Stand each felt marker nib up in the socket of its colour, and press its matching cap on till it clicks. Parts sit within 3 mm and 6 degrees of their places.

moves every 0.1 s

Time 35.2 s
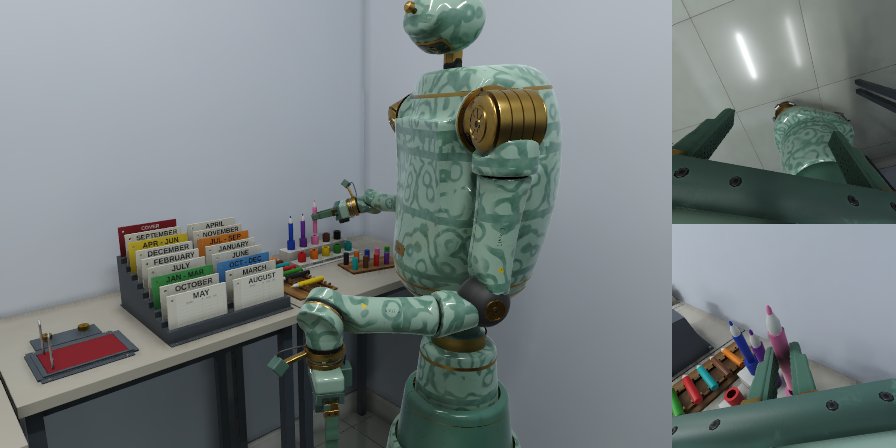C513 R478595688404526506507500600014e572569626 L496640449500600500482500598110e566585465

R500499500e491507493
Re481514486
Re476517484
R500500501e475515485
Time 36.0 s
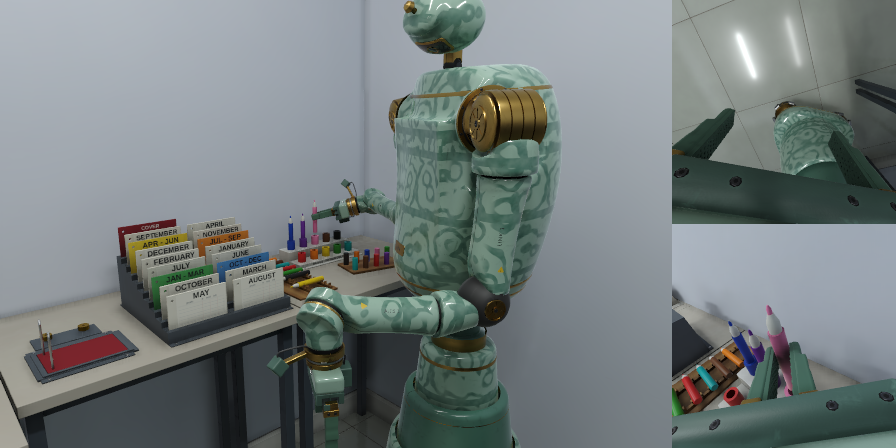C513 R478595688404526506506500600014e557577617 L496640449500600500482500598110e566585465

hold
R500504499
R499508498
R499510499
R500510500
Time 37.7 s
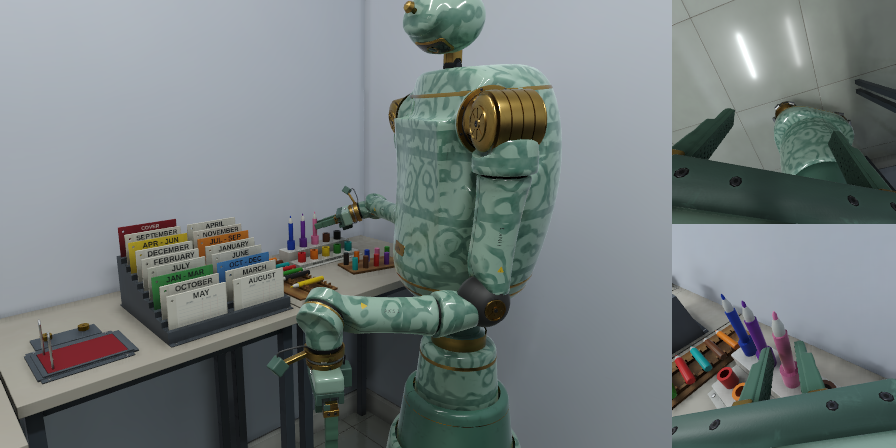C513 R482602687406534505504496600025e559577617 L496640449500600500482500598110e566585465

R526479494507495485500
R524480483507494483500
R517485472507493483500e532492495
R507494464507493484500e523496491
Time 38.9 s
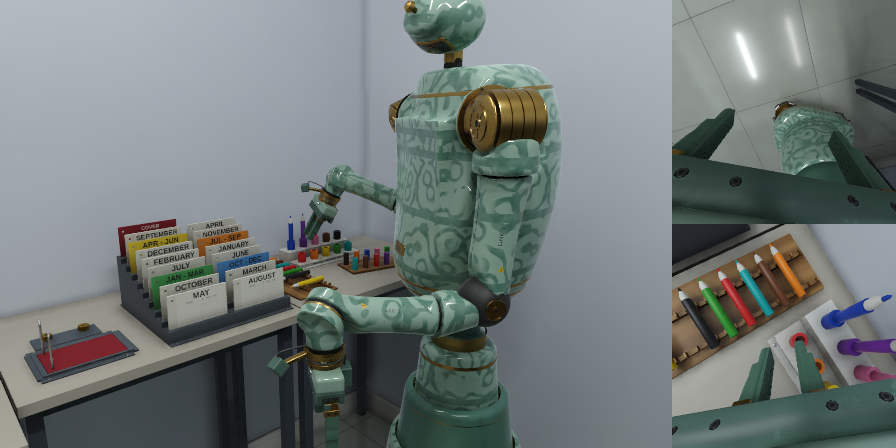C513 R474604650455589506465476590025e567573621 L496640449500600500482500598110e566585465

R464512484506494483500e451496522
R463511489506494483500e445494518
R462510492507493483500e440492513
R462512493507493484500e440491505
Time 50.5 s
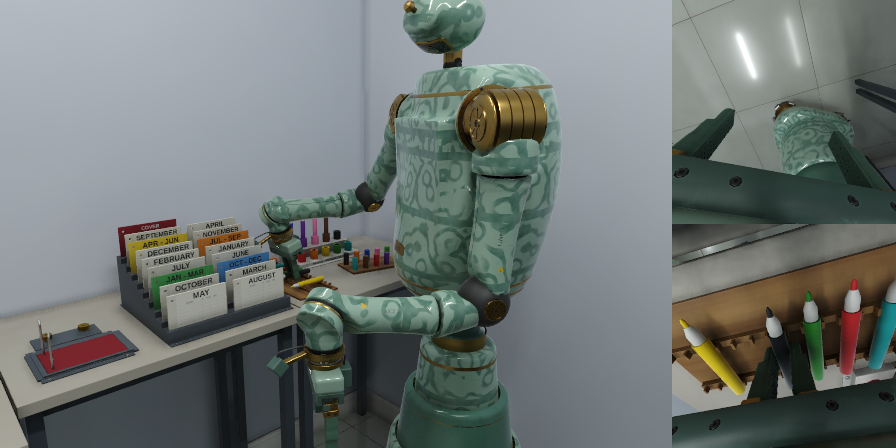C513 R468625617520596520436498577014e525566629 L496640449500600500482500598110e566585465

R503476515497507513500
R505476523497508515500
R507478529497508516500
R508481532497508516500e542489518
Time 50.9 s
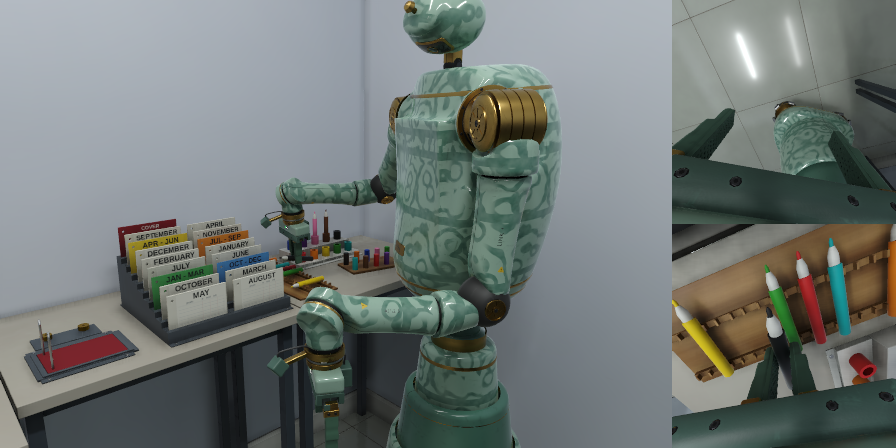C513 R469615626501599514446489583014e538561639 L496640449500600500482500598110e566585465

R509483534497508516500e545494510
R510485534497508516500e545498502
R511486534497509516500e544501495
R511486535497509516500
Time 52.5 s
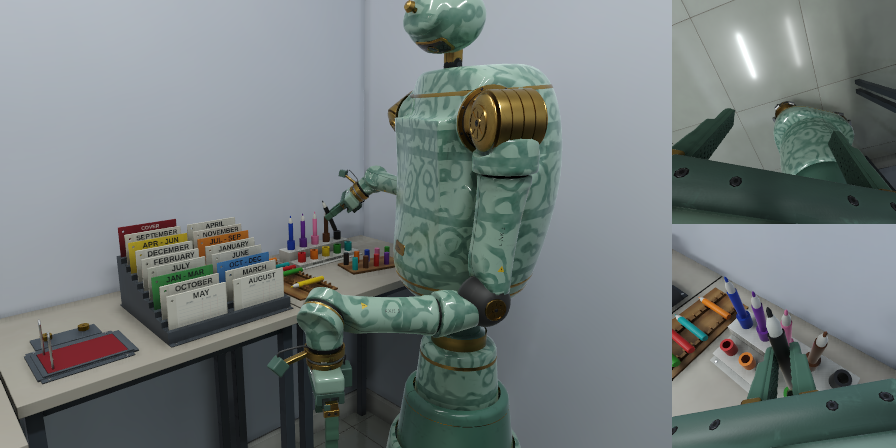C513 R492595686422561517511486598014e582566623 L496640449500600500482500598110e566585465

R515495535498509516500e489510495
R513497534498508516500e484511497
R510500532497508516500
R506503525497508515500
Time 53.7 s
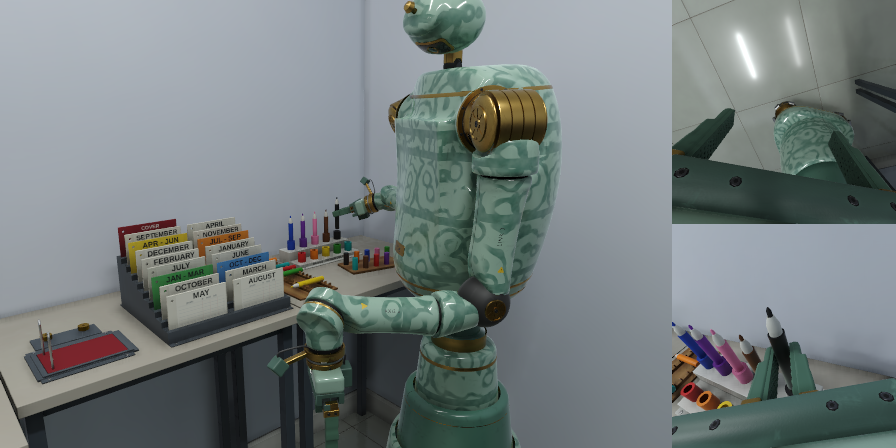C513 R497597706410532531532500595014e571573621 L496640449500600500482500598110e566585465

R500509500
R500509500
R500512500
R500515500
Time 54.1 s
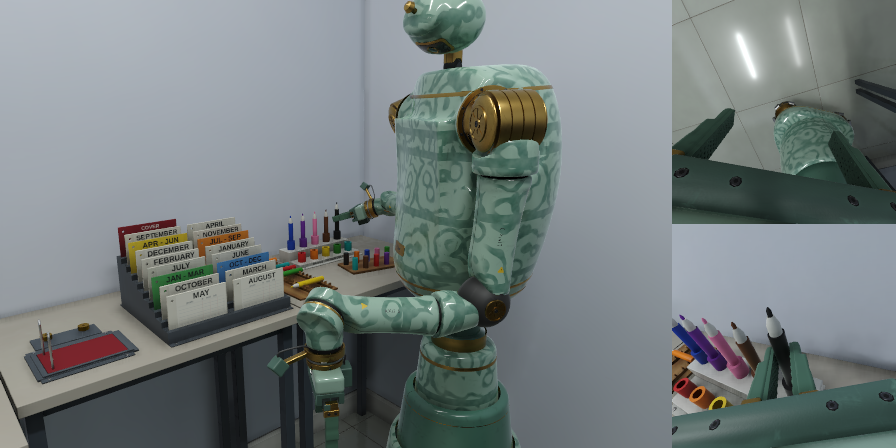C513 R497602705410532531532500595014e568574620 L496640449500600500482500598110e566585465

R500514500
R500511500
R500506500
R500502500
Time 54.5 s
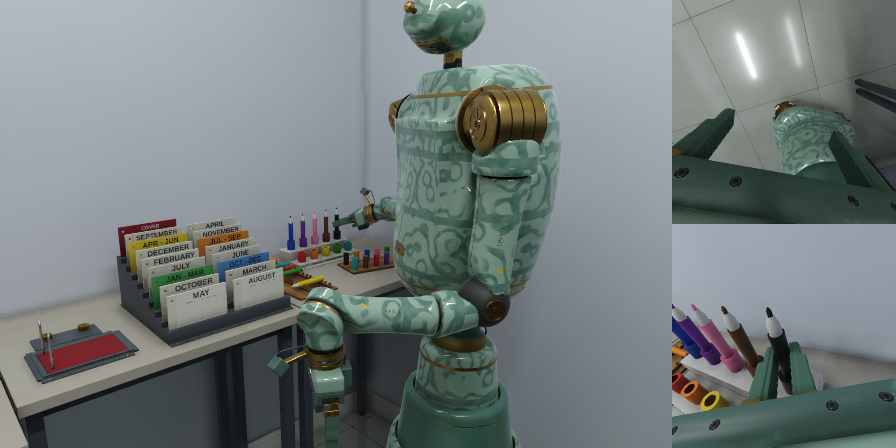C513 R497606706410532531532500595014e566574620 L496640449500600500482500598110e566585465

hold
hold
R501499500500500500511
R502498500
R507493497501498496500
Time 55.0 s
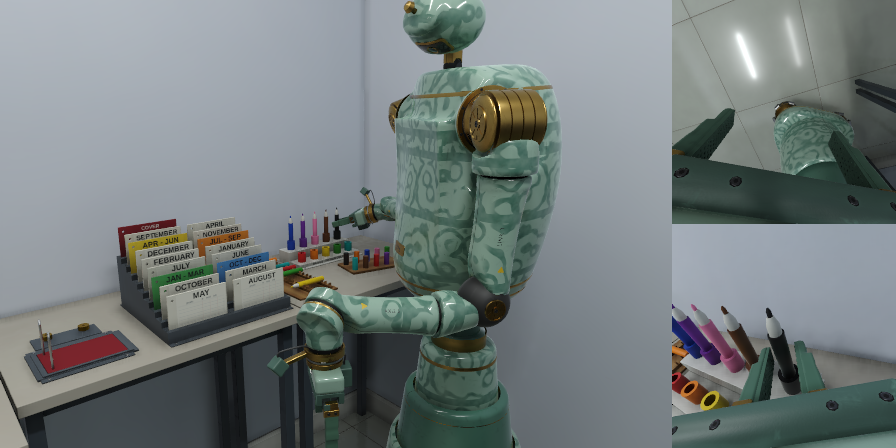C513 R497606706410532531532500595025e566574620 L496640449500600500482500598110e566585465

R514487494502496492500
R522480490503494488500
R525476484504493485500
R518479472505492484500
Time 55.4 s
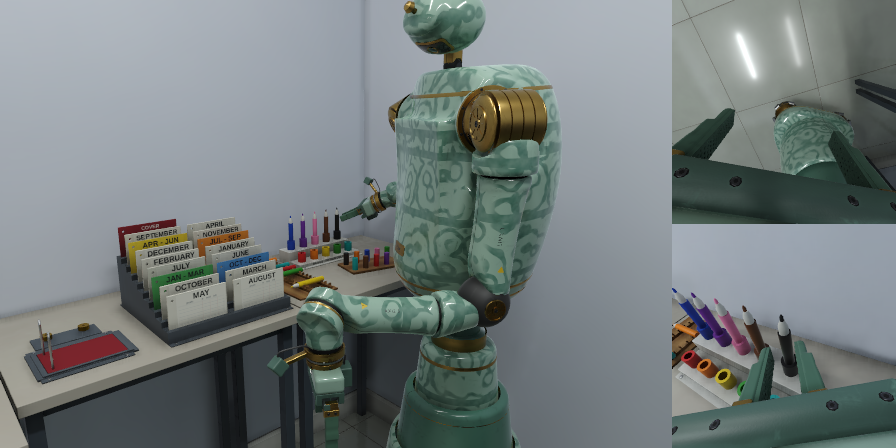C513 R506598701415546526524491597025e580569620 L496640449500600500482500598110e566585465

R507485462505491484500
R495492457504491484500e524489491
R487498456504492484500e514493494
R481503456504492484500e508495499
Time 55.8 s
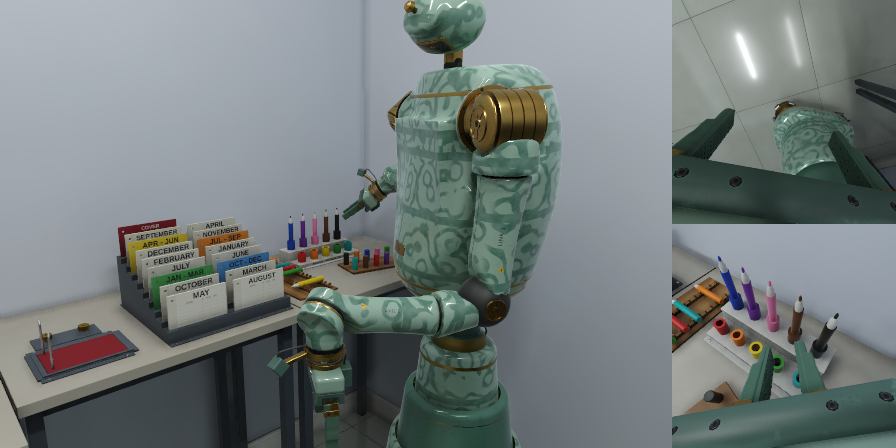C513 R505594684425564520509480598025e591564616 L496640449500600500482500598110e566585465

R478506457504491484500e502496505
R476506460504491484500e495498510
R475506461505492483500
R473507461504492483500
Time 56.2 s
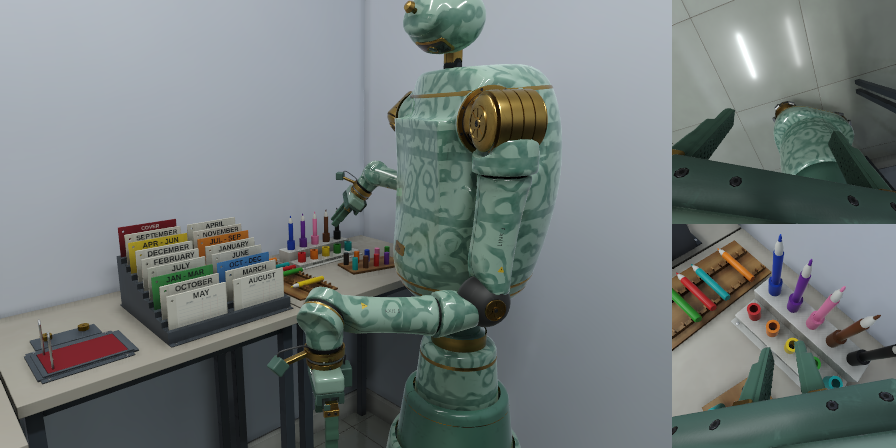C513 R495597666441579517491473596025e589563620 L496640449500600500482500598110e566585465

R471507462504492484500
R470507465504492484500e466500528
R469507466504492483500e457499530
R467506468504492483500e449496531
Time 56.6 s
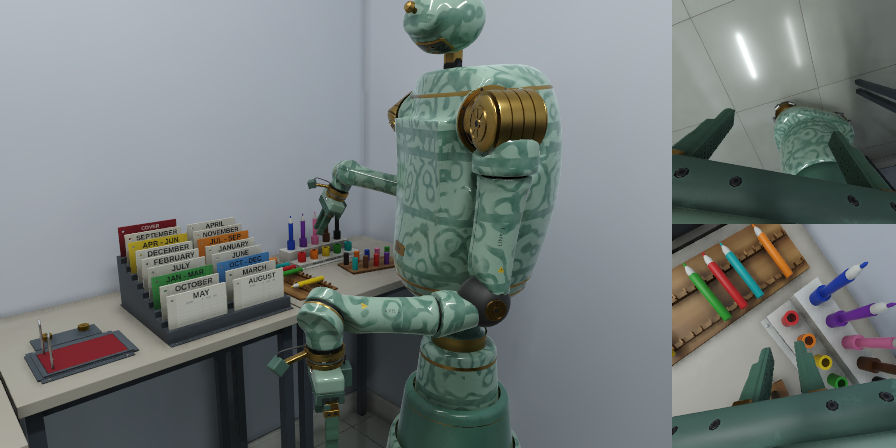C513 R482600650460590517473471592025e575563632 L496640449500600500482500598110e566585465

R466506470504492484500e442494528
R465508471504492484500e437493523
R466510472504492484500e434493514
R467513473504492483500e434497502
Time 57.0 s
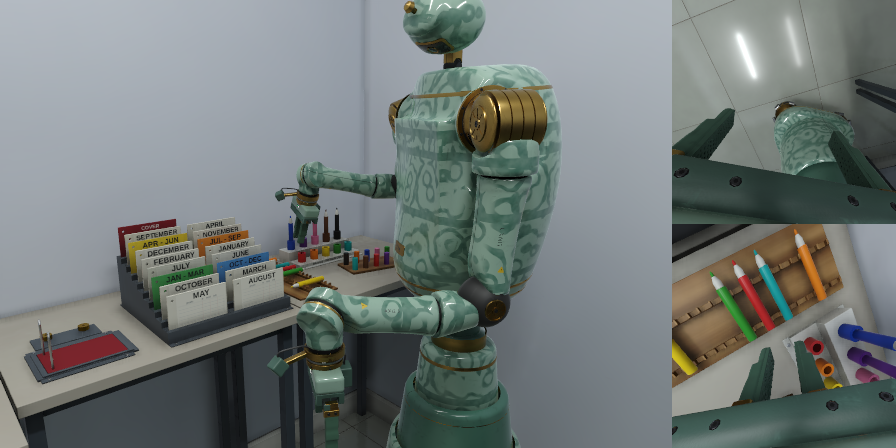C513 R467604638481596520456473585025e548560641 L496640449500600500482500598110e566585465

R469518475504492483500e438503488
R476525481504492484500e450508479
R484530486503491485500
R492527492503493487500
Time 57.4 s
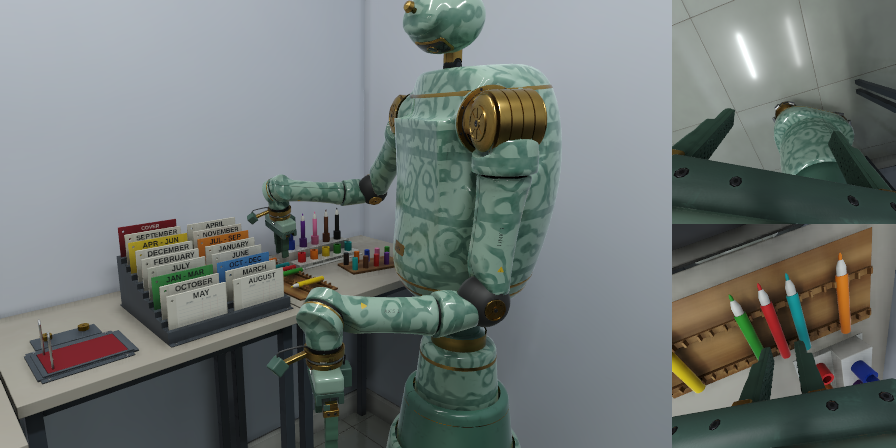C513 R457614630503596526440481578025e526563634 L496640449500600500482500598110e566585465

R498520496502495491500
R501511498501497496500
hold
hold
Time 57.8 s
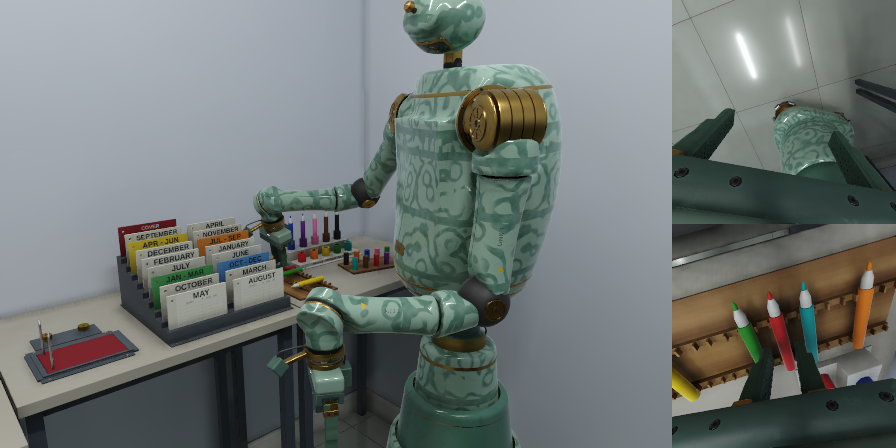C513 R456620629510595529435484574025e521564630 L496640449500600500482500598110e566585465

hold
R499509501500500500500
R498517502500500499500
R498517501
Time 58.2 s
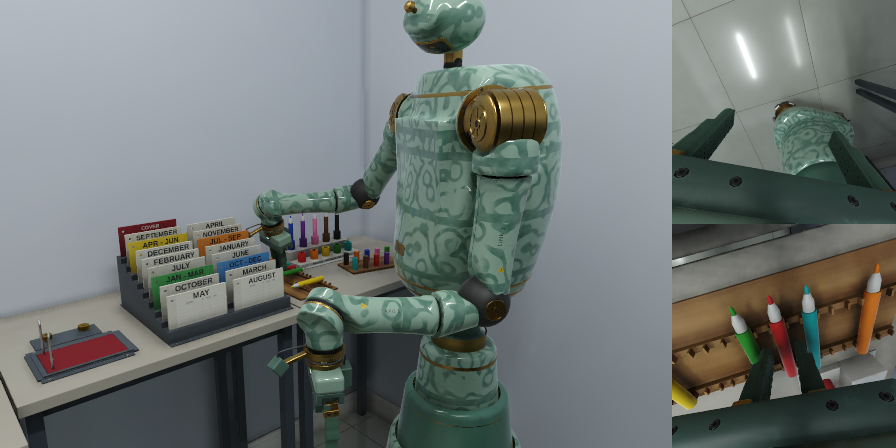C513 R456624630511595529435485574025e521565629 L496640449500600500482500598110e566585465

R498512501
R499507501
R500503500
hold
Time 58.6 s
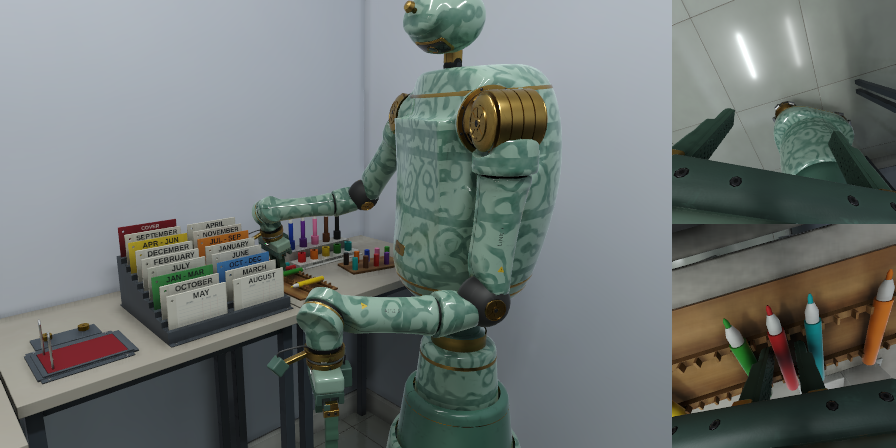C513 R455627630511595529435485574025e520565627 L496640449500600500482500598110e566585465

hold
R500500500500500500474
hold
hold
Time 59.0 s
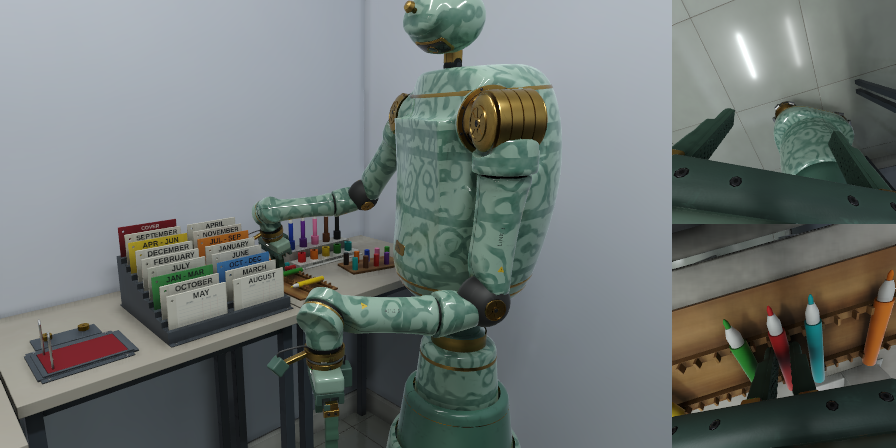C513 R455627630511595529435485574014e520565627 L496640449500600500482500598110e566585465

hold
R501499500500500501500
R500494500500502504500
R499489501500505508500
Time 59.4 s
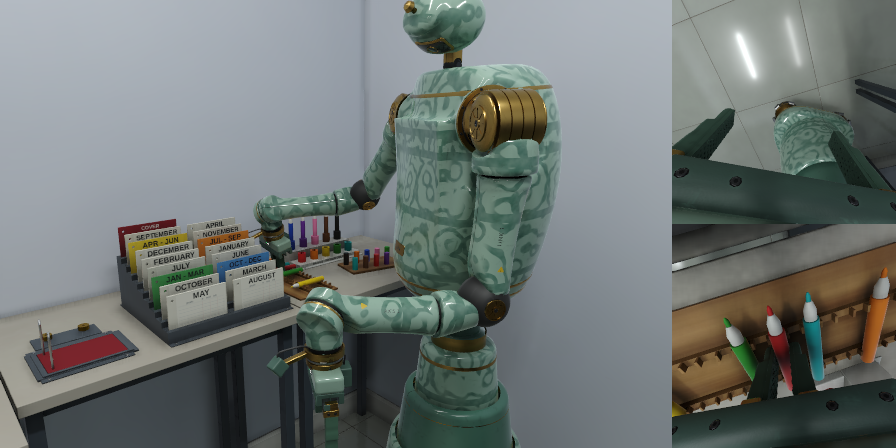C513 R455626630507596528437482576014e521565628 L496640449500600500482500598110e566585465

R499484502500508511500
R499480503500510514500
R499478502500510515500
R500477502500510516500
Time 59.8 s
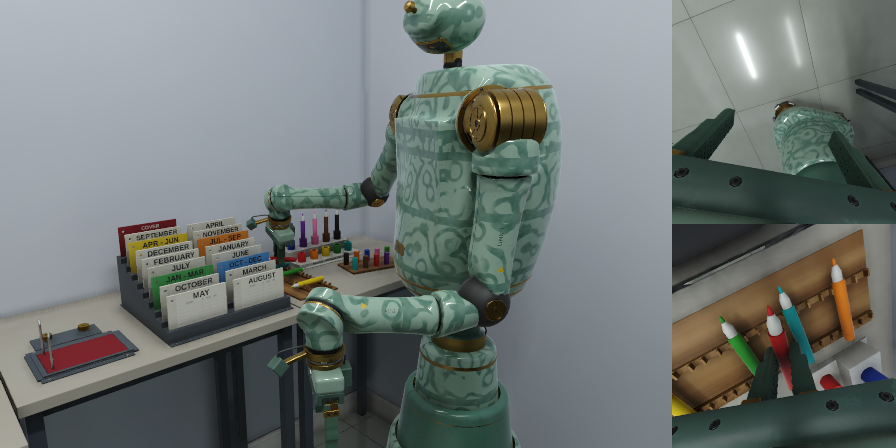C513 R455617631491595529453470583014e528564633 L496640449500600500482500598110e566585465

R501477502499510516500
R501476503500510516500
R502476503500510515500e520501504
R503477503500510515500
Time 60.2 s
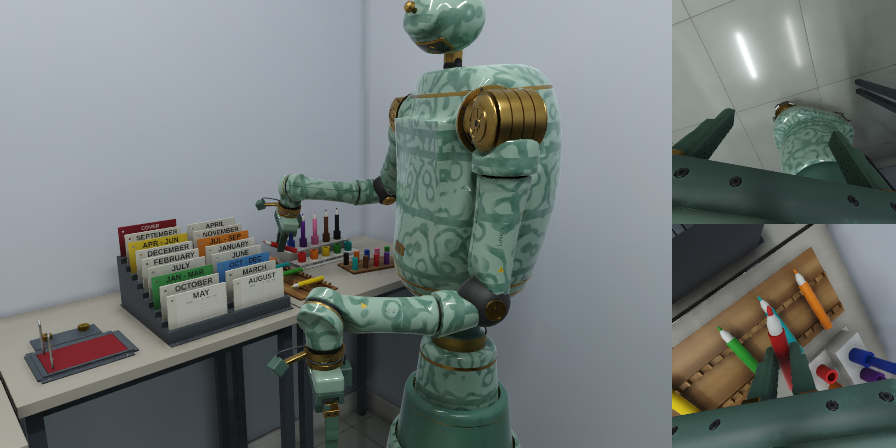C513 R455607632473591531475462589014e538563637 L496640449500600500482500598110e566585465

R503477504500510515500
R504477506500511516500
R505477508500511516500
R507480511500510515500
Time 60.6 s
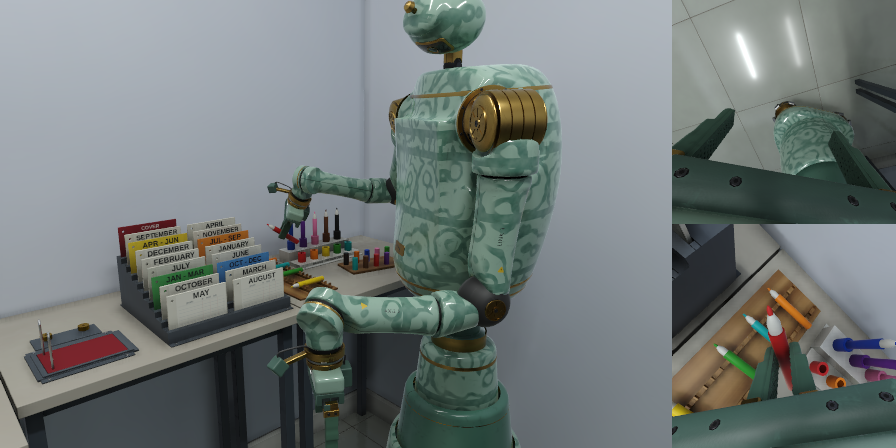C513 R457597635457583536499460591014e547563638 L496640449500600500482500598110e566585465

R508485514500510516500
R508491517500510516500
R509497518500510515500
R509501519500510516500
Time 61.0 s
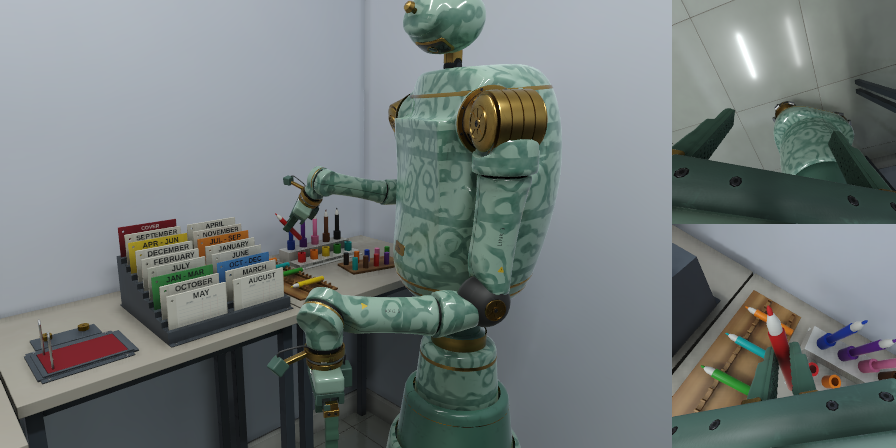C513 R461594642445572543522463590014e559564636 L496640449500600500482500598110e566585465

R508503518501510516500
R508504517501511516500
R509505516500511516500
R509505515500510516500
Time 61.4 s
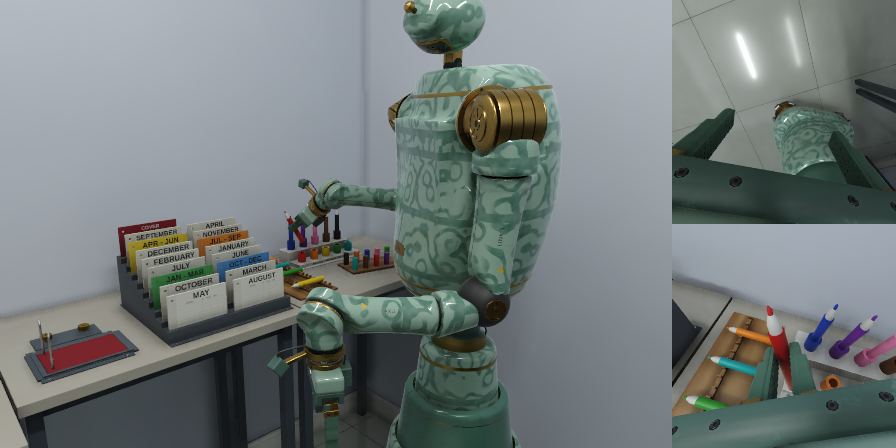C513 R464596650437557552544470585014e570567630 L496640449500600500482500598110e566585465

R508506515500510516500e516508480
R508507515500510516500e512509478
R507508515500511516500e509512474
R506508514501511516500
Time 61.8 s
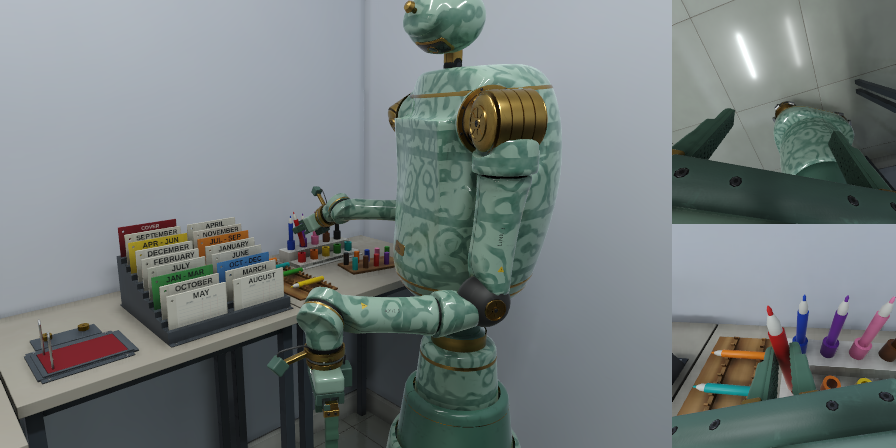C513 R467599656434542562562484577014e575571620 L496640449500600500482500598110e566585465

R505508512501510515500
R504507510500510515500
R503506507500508513500
R502504505500506510500
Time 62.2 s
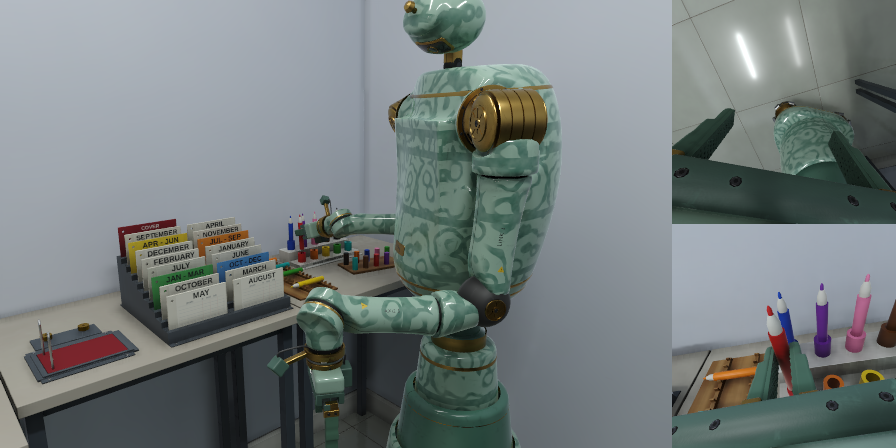C513 R469603660436529571573498568014e575577607 L496640449500600500482500598110e566585465

R501502503500504505500
hold
hold
hold
hold
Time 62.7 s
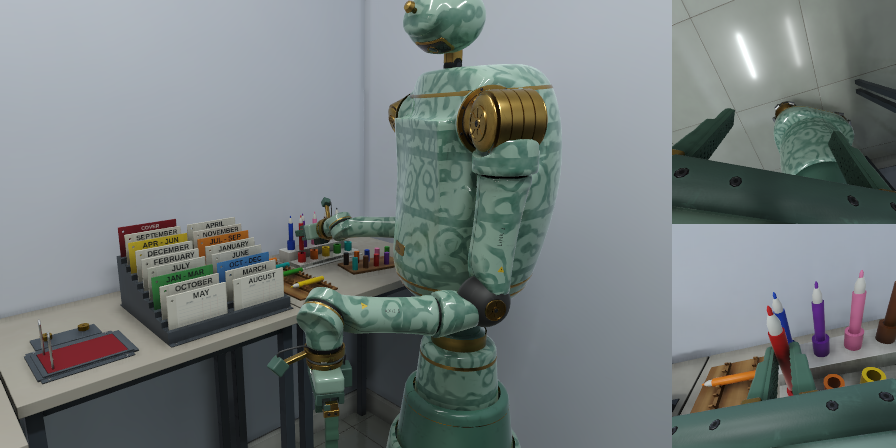C513 R469603661437527572575500566014e573579603 L496640449500600500482500598110e566585465

R500503501501500500500
R501507501
R501509501
R500510501
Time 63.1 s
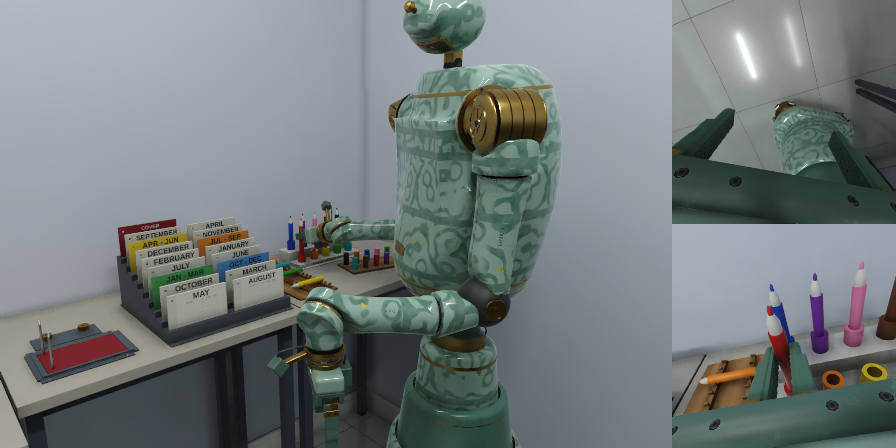C513 R469606661437526573575499566014e573579602 L496640449500600500482500598110e566585465

R500512500
R501515500
R501515500e497501499
R500512500
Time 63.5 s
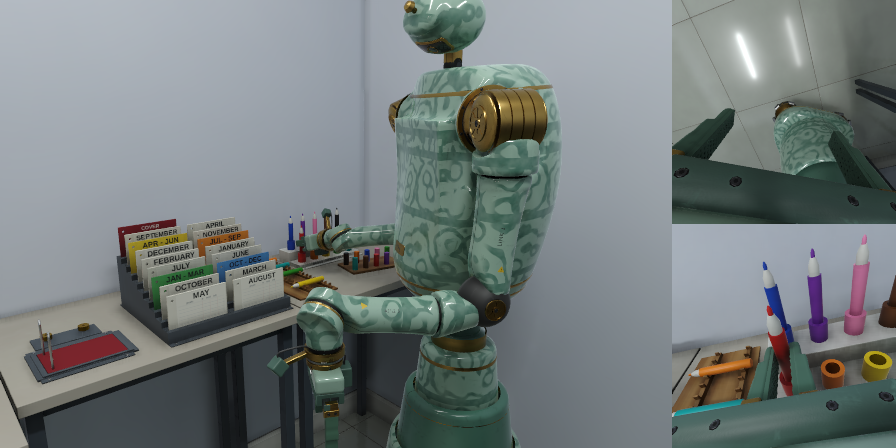C513 R469612661437526573575499566014e571580601 L496640449500600500482500598110e566585465

R500506500
hold
hold
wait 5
R500498500501500500511
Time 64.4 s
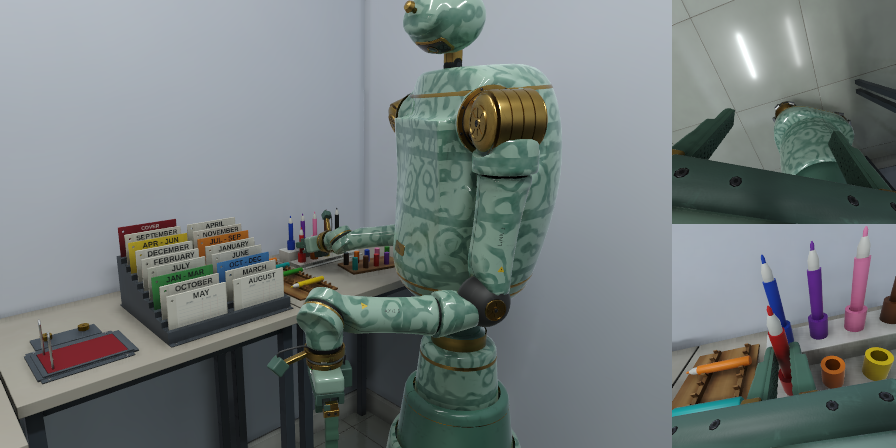C513 R469613661437526573575499566014e571580601 L496640449500600500482500598110e566585465

R501497500501499499500
R504495497500497496500
R507491493500495493500
R510487488500493490500
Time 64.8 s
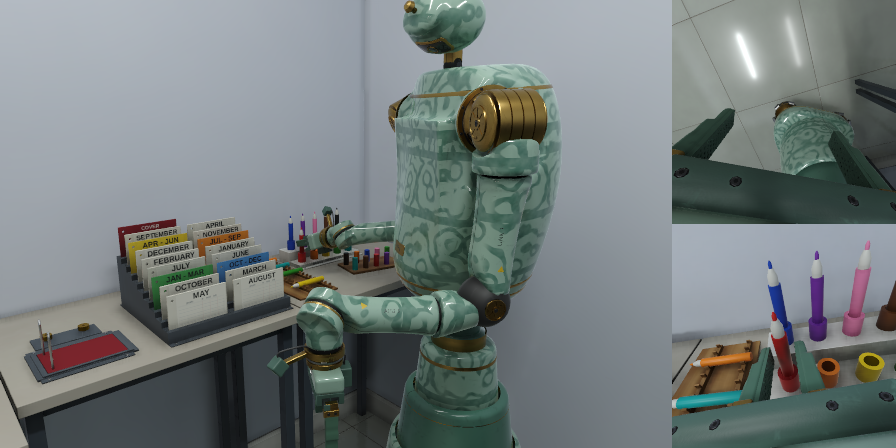C513 R471610659435531570571493570025e575578604 L496640449500600500482500598110e566585465

R512484485500491486500
R513483482500489485500
R513484480500489485500
R512486477500490484500
